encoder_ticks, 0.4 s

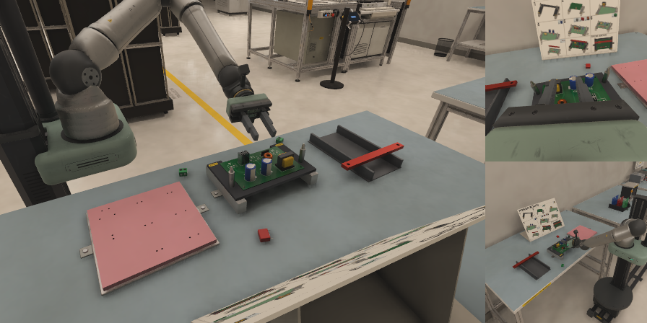R joints -32 59 -64 125 -64 24 -32, 401 -343 119, -11 -94 -31, -99 12 -1, 38. Torso joints 520. Base. Camera 31 -851 460, 43 70 -56, 86 -51 2
1683,2722,1325,3470,1324,2320,1678,38,520,0,0,2048

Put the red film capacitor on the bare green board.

1959,2466,1500,3343,1626,2501,1297,44,519,0,0,2048
